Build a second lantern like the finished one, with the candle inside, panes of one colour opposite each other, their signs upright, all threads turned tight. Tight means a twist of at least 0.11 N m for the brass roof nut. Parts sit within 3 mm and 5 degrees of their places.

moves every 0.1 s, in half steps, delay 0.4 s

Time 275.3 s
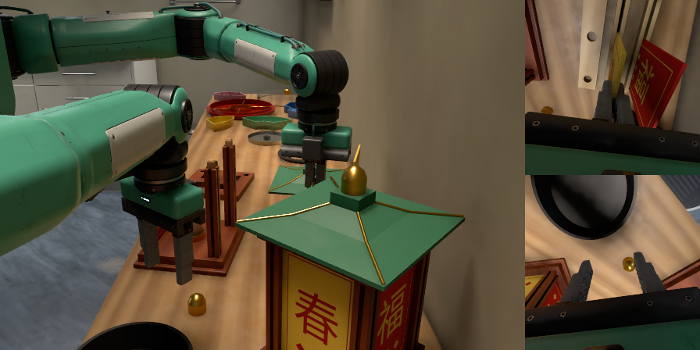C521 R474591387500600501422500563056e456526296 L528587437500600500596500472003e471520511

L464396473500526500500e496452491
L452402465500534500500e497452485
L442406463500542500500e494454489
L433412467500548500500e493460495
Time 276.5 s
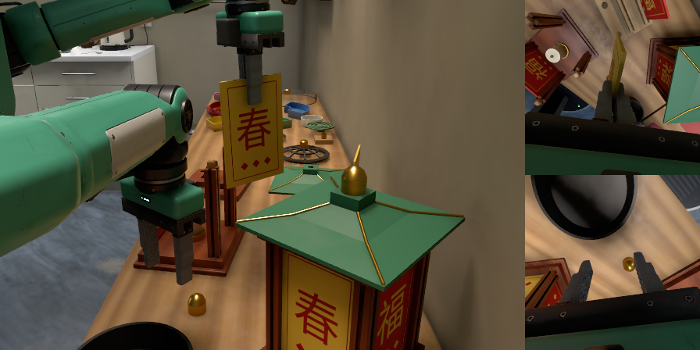C521 R474591387500600501422499563056e456526296 L497539427504600499547498412003e465495516

L427476509503550496500
L448496507502536498500
L471514503502520500500
L487522502
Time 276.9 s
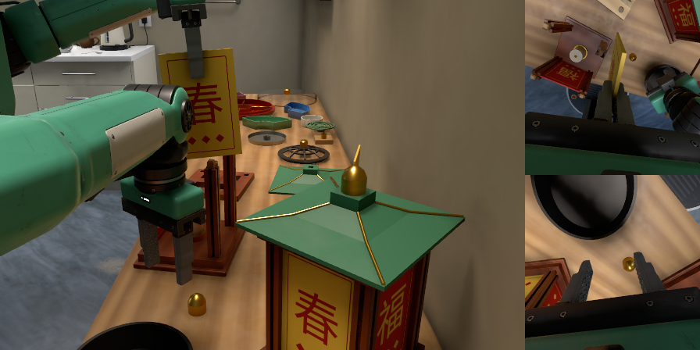C521 R474591387500600501422499563056e456526296 L477530430507600499500499400003e462491521

L496518501
hold
hold
hold
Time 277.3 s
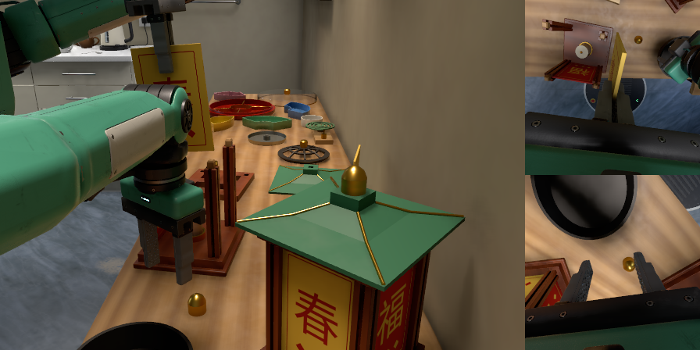C521 R474591387500600501422499563056e456526296 L470531431507600499483500401003e461492523

L490496521
L481496537
L478500543
L481508537
